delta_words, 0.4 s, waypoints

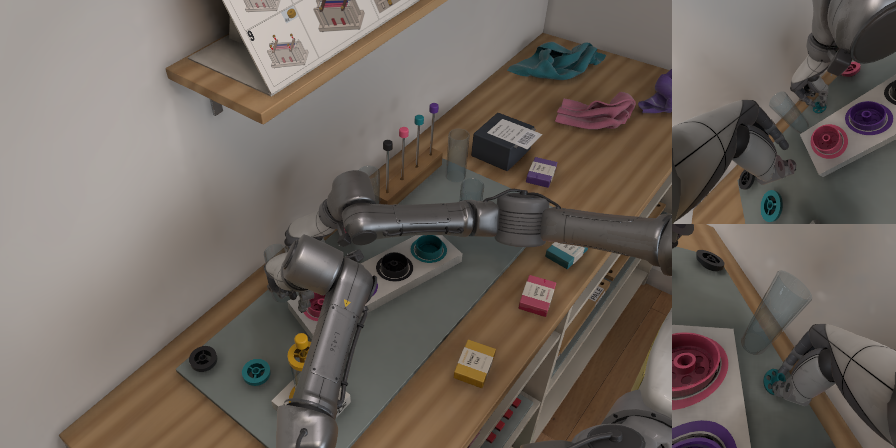R -126 1048 964, 0 100 0, -98 0 17, 3, tips 16 36 134, 17 62 135, 7 47 78, -11 44 70. L -131 949 786, 0 100 0, 56 0 -83, 9, tips 16 -33 134, 17 -68 136, 7 -47 81, -11 -44 71. Base. Camera 1084, -4 69 72, 100 6 0

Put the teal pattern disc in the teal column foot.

R up 16 close 3t502514496i502489496m500500495r500500496 L right 0 close 1t500500500i500501500m500501500r500500500 B500500500
